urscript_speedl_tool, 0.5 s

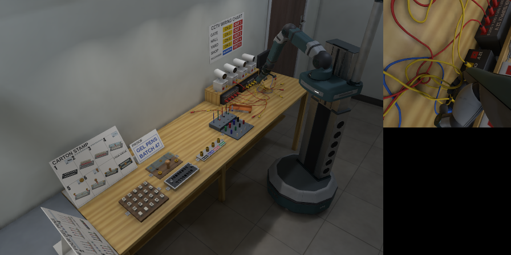R 547 1179 2232, 36 67 65, -86 51 -5, 15, tips 17 25 107, 17 68 107, 6 43 74. Base. Camera 1243, -4 59 81, 100 6 0

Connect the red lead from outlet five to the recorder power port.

speedl(in_tool([-0.057, -0.127, 0.130, 0.13, 0.38, 0.99]), a=5)
rq_move(215)
set_thumb([0.000, 0.000, 0.000])
set_index([0.000, 0.000, 0.000])
set_middle([0.000, 0.000, 0.000])
set_base([0.000, 0.000, 0.000])
